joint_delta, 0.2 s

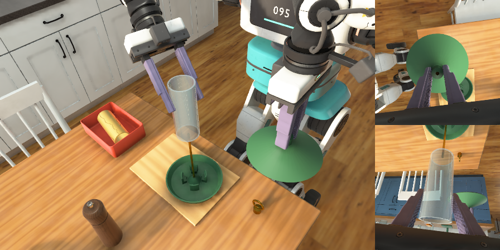R joints 109 35 -91 92 -58 57 -23, 514 18 1077, 15 69 -71, -98 21 0, 58. L joints 130 45 -109 101 119 -94 148, 427 218 1041, 0 0 -100, 100 8 0, 24. Torso joints 298. Base. Camera 787 379 1450, -43 -57 -70, -74 67 -9

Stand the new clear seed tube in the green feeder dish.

R462512483529469458496490 L501500501499501499500478 B500500500
